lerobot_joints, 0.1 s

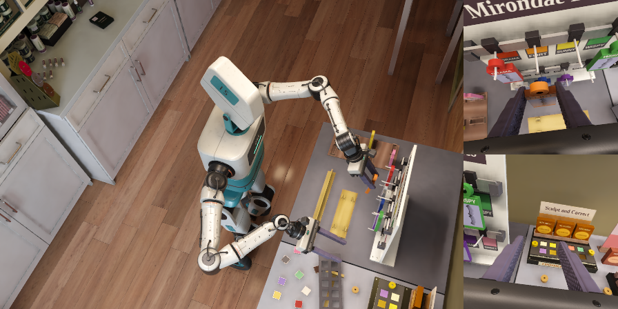R joints 71 75 -74 128 24 -57 72, 579 -315 279, 91 -1 -41, -1 -100 0, 63. L joints 108 9 -96 71 81 -78 62, 638 11 303, 52 -1 -86, -3 -100 0, 50. Torso joints 383. Base. Camera 590 -928 1897, -29 47 -83, 93 35 -13
{"right_j1.pos": 70.6, "right_j2.pos": 75.3, "right_j3.pos": -73.6, "right_j4.pos": 128.2, "right_j5.pos": 24.4, "right_j6.pos": -57.2, "right_j7.pos": 71.6, "right_grip.pos": 49, "left_j1.pos": 108.3, "left_j2.pos": 8.7, "left_j3.pos": -96.1, "left_j4.pos": 70.6, "left_j5.pos": 80.8, "left_j6.pos": -77.6, "left_j7.pos": 62.0, "left_grip.pos": 39, "t1.pos": 383.3, "forward.pos": 0.0, "left.pos": 0.0, "turn_left.pos": 0.0}

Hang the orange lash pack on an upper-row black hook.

{"right_j1.pos": 70.6, "right_j2.pos": 75.4, "right_j3.pos": -73.6, "right_j4.pos": 128.3, "right_j5.pos": 24.4, "right_j6.pos": -57.1, "right_j7.pos": 71.6, "right_grip.pos": 49, "left_j1.pos": 107.4, "left_j2.pos": 7.6, "left_j3.pos": -96.0, "left_j4.pos": 67.5, "left_j5.pos": 80.3, "left_j6.pos": -76.7, "left_j7.pos": 60.1, "left_grip.pos": 37, "t1.pos": 383.4, "forward.pos": 0.1, "left.pos": 0.0, "turn_left.pos": 0.0}
